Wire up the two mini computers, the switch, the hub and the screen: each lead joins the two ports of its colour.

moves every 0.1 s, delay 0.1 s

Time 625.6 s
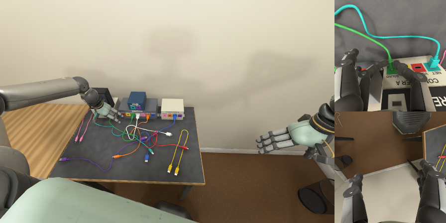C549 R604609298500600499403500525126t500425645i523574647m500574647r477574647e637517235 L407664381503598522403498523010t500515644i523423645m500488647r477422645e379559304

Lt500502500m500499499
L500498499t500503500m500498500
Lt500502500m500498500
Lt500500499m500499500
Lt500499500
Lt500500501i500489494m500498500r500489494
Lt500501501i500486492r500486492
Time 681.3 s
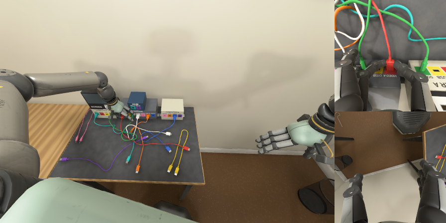C549 R605609299500600499403500525126t500425645i523574647m500574647r477574647e636517235 L427664382507599510401505513013t500516643i523422645m500485646r477421645e392556317

hold
hold
L501498502502501499500
L501498503502502499500
L502498503502502500500
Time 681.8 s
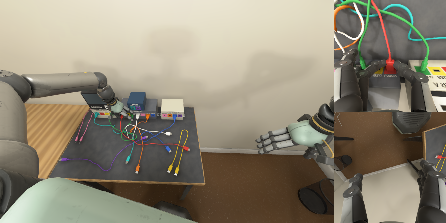C549 R604609298500600499403500525126t500425645i523574647m500574647r477574647e636517235 L427664382508599511401506514013t500515643i523422645m500485646r477422645e391556316

L502498504
L502498506
L502498509
hold
L502498507
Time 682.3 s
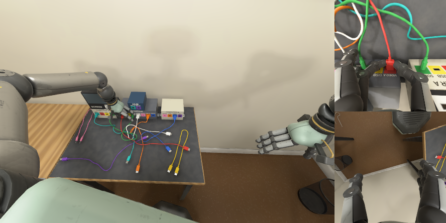C549 R605609299500600499403500525126t500425645i523574647m500574647r477574647e636517236 L427664383507599511401505516013t500515643i523422645m500485646r477422645e392556318

L501498502502500499500
L501499497
L501499497
hold
hold
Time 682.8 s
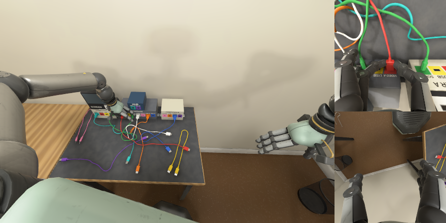C549 R605609298500600499403500525126t500425645i523574647m500574647r477574647e637517235 L427664382508599512401506515013t500516643i523422645m500485646r477422645e390556315

L501498499t500470483m500545468
L501498500t500478489i500494497m500536479r500494497
L501496500t500494497i500485491m500514494r500484491
L502492499500501500500t500506501i500480488m500496500r500483490
L504482493500503500500t500507502i500484489m500493501r500487491
